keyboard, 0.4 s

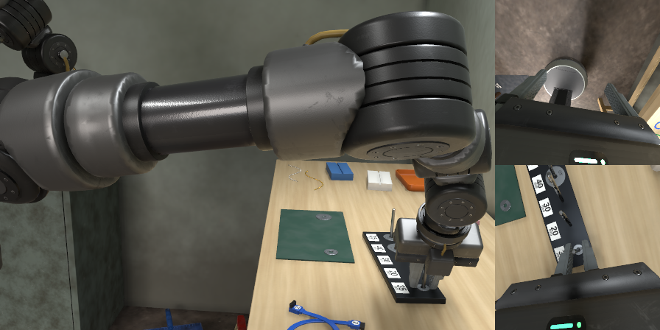R 280 374 723, 7 87 50, 99 0 -14, 18. L -353 256 931, 0 100 0, 97 0 -22, 110. Camera 399, 0 26 97, 100 -1 0

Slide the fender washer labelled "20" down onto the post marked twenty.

R> d1 r21 x9
